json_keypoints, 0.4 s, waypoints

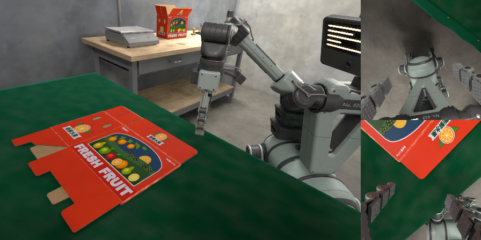R 297 -614 896, 4 -2 -100, -97 25 -4, 100. L 405 -44 1040, 0 0 -100, 0 -100 0, 116. Camera 846 -720 1214, -87 6 -49, 3 100 8
{"right": {"points": [292.8, -612.4, 1015.7, 355.3, -629.5, 898.2, 239.3, -599.0, 893.3]}, "left": {"points": [404.9, -43.6, 1160.2, 405.1, -111.8, 1040.4, 404.9, 24.2, 1040.1]}}

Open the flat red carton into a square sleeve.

{"right": {"points": [295.9, -662.7, 956.3, 346.2, -704.1, 839.0, 253.0, -628.7, 833.8]}, "left": {"points": [405.2, -43.6, 1159.9, 405.3, -111.8, 1040.1, 405.2, 24.2, 1039.8]}}
